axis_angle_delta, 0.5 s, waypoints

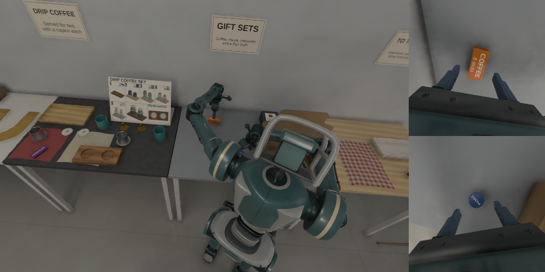R 327 209 96, 10 18 -98, 85 -53 -2, 76. L 512 522 84, 0 0 -100, -93 -38 0, 75. Base. Camera -460 39 1058, 58 33 -75, 55 -84 5

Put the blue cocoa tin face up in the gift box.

right position: -0.1 0.4 -0.3; rotation: -0.03 -0.27 0.96 2.2
left position: 0.0 0.0 0.0; rotation: 0.83 -0.45 0.32 0.1
base: 0.0 0.0 0.0
